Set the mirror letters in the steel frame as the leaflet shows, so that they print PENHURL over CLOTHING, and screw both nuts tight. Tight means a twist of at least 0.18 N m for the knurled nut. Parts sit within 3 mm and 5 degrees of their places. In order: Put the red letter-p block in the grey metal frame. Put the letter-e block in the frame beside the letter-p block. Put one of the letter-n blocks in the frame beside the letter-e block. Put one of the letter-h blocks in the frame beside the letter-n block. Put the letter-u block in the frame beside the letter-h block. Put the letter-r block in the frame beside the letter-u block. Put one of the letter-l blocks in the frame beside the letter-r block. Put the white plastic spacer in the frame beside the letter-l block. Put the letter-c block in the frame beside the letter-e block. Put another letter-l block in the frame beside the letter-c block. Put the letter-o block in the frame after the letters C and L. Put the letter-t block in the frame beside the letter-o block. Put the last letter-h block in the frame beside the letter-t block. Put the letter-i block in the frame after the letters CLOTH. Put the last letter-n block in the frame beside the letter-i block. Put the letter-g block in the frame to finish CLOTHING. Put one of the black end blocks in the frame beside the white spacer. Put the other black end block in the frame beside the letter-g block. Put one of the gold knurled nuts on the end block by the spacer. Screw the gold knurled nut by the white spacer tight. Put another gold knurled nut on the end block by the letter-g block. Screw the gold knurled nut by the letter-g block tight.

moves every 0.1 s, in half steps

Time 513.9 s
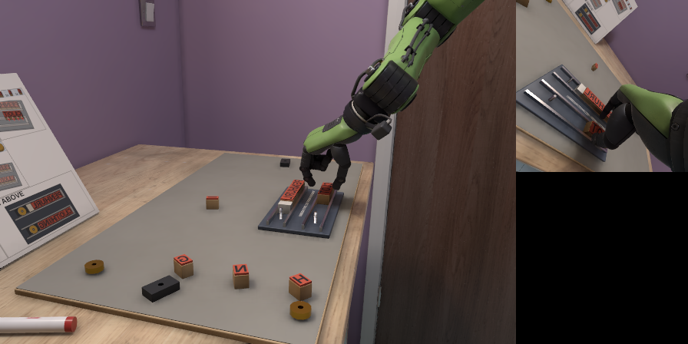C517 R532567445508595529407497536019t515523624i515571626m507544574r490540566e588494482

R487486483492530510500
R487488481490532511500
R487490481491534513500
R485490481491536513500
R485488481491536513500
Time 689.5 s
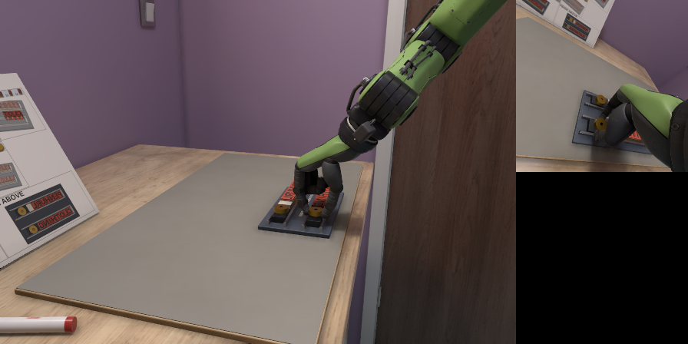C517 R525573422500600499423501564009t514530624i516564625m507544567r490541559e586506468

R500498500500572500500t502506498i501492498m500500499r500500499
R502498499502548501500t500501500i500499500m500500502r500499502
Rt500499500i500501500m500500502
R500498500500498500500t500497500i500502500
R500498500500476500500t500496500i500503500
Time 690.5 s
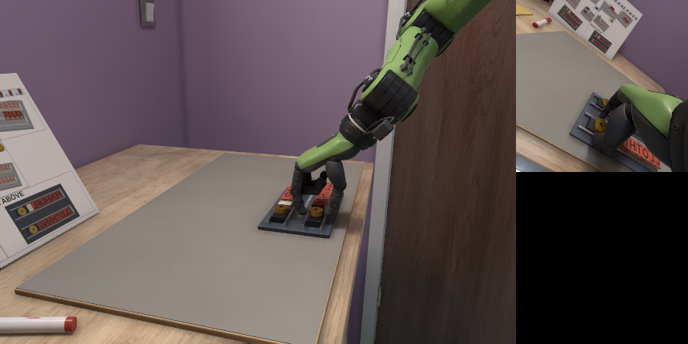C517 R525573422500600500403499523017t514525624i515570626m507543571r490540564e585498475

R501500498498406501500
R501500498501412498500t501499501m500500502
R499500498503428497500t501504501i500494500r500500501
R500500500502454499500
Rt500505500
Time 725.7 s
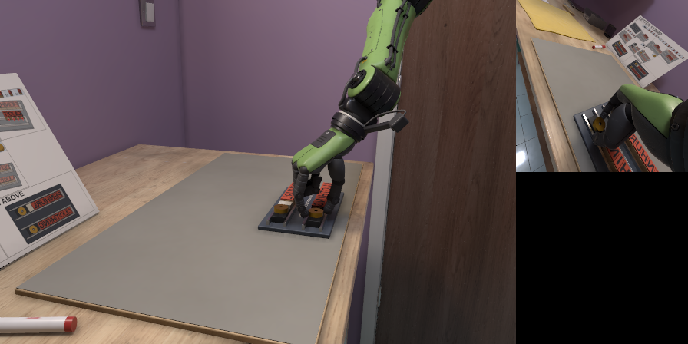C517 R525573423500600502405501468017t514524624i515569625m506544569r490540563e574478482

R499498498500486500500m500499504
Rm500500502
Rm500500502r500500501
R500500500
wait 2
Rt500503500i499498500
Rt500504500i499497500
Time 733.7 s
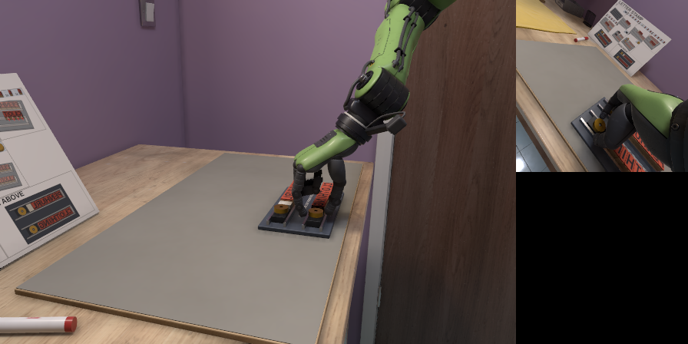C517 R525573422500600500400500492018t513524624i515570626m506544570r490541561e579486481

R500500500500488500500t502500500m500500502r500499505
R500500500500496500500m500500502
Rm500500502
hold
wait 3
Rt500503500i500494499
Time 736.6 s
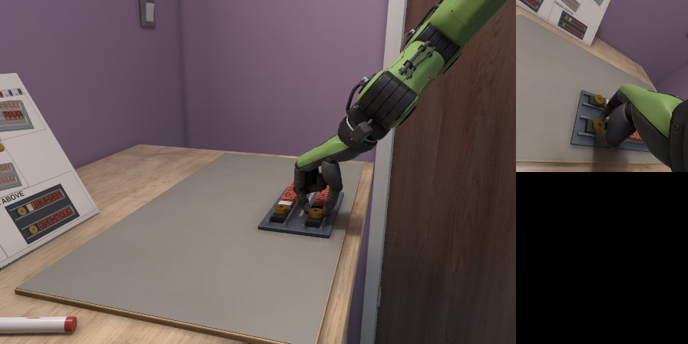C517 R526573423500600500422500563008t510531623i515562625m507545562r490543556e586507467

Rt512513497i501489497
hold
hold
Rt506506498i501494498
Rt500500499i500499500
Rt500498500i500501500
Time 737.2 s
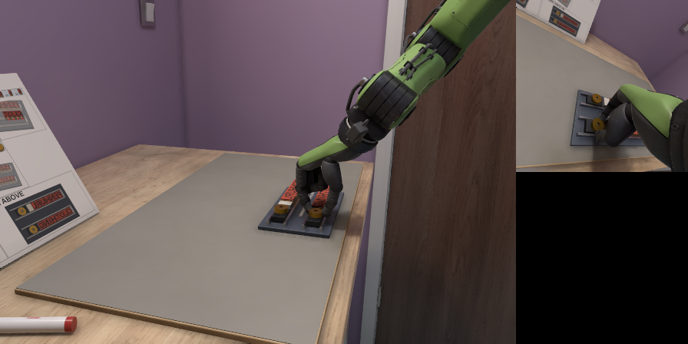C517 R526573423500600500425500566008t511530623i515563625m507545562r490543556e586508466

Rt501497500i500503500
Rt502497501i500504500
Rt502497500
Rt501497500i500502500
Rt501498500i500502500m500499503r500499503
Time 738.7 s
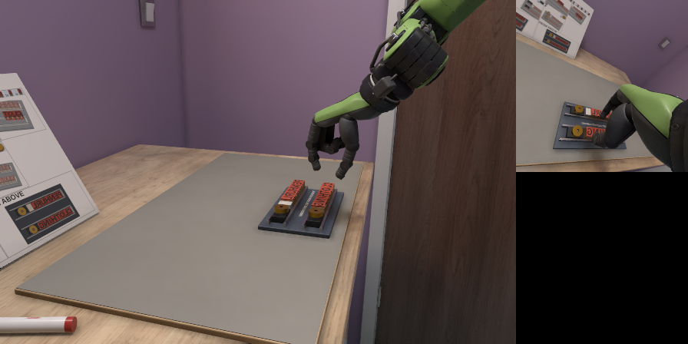C517 R532553426491599507426489566018t515524625i515570625m506543574r490540566e581496475

R547456523503500505500
R540468516503500503500
R528478511
R518486506
R509494502
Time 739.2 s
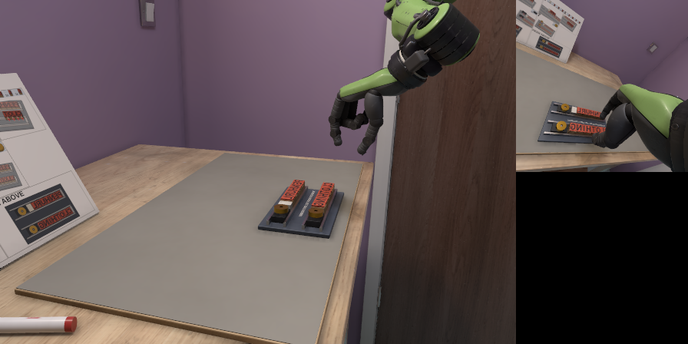C517 R540545430487599509426485565018t515524625i515570625m506543574r490540566e579486481

R504498501
R502500499500500500500
R500500500
hold
hold
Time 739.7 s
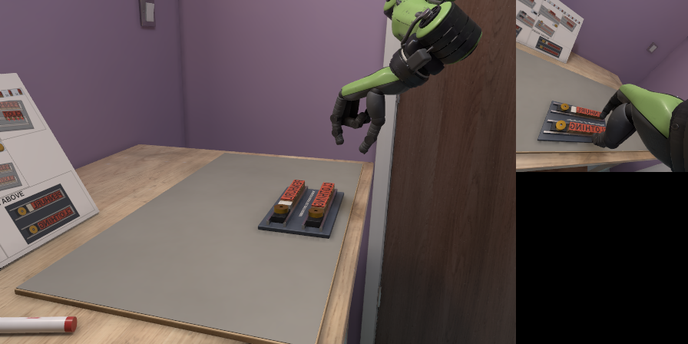C517 R541545431487599509426485565018t515524625i515570625m506543574r490540566e579485481

hold
hold
hold
hold
hold
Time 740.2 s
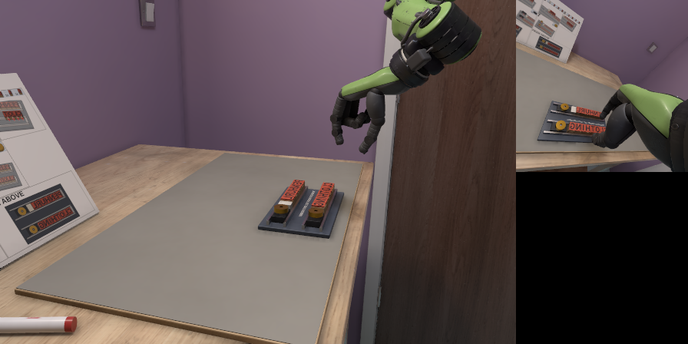C517 R541545431487599509426485565018t515524625i515570625m506543574r490540566e579485481

done
